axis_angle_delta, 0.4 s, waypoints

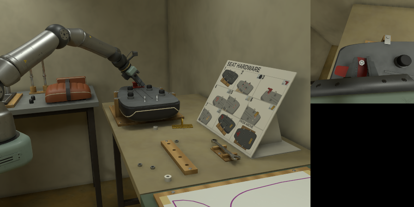R 852 122 121, 62 -20 -76, -30 -95 1, 21. Base. Camera -272 -1050 418, 70 67 -25, 68 -73 -4

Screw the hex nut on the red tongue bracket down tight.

position: 0.1 0.1 -0.1; rotation: 0.01 -0.01 1.00 20.9; gripper: 1.9
base: 0.0 0.0 0.0
